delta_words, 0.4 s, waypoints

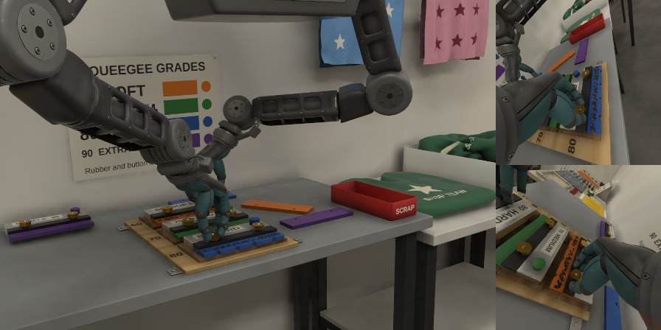R -108 335 1216, 1 100 0, -89 1 -45, 31, tips 15 24 124, 24 70 125, 6 70 125, -10 40 67. L -79 336 964, 1 100 -1, -49 0 -87, 17, tips 14 -30 124, 24 -61 125, 6 -62 125, -10 -42 58. Base. Camera 1236, -1 21 98, 100 3 0

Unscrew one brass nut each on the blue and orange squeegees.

R left 1 up 1 near 1 cw 41 close 8t500505500i500495500m500495500r500500500 L right 2 up 1 ccw 41 close 15t503483494i499507498m500509497r500499498
